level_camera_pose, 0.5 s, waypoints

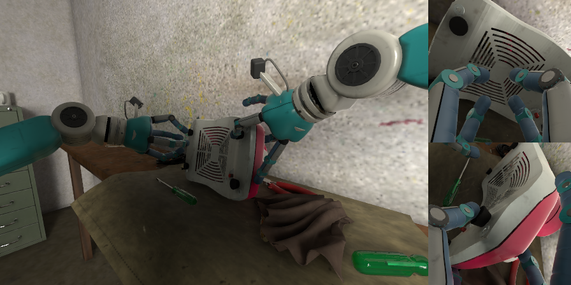R 72 74 399, -47 50 73, 88 21 43, 57, tips 0 -36 123, 75 0 122, 0 34 123, -84 0 118. L -79 99 490, 88 22 43, 24 -97 3, 33, tips 0 23 123, 23 0 123, 0 -23 123, -23 0 123. Head 44 12. Camera 235, 0 21 98, 100 0 0
R518518350453550573588521543057t500500500i500500500m500500500r500500500 L480525373588522543524403503033t500500500i500500500m500500500r500500500 E500500

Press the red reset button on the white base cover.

R518519350453550573588521543042t500509498m500487497r500500499 L492533346594519527520402502033i500500499r501500500
